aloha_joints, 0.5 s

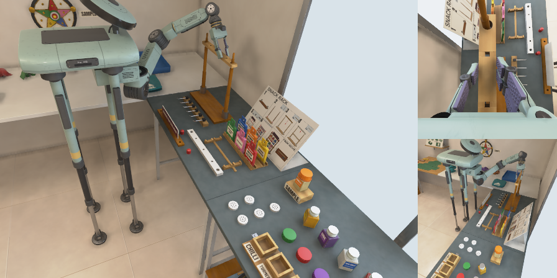R joints -56 115 62 76 46 96 52, 734 -18 1193, 11 -54 -83, -99 0 -13, 35. Torso joints 618. Base. Camera -57 -1323 1772, 39 68 -62, 89 -44 9
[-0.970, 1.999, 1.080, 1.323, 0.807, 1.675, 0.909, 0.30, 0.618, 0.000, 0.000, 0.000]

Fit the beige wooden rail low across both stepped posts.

[-0.996, 1.983, 1.070, 1.374, 0.822, 1.640, 0.913, 0.00, 0.618, 0.000, 0.000, 0.000]
